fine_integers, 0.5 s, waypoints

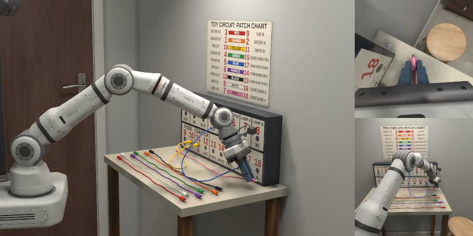R 808 -169 44, 39 -30 -87, -60 -80 0, 12. Base. Camera 327 -1771 592, 14 97 -20, 99 -14 1
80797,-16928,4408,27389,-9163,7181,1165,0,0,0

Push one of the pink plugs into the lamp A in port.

79588,-20071,16088,29717,-3285,7785,0,8,0,0
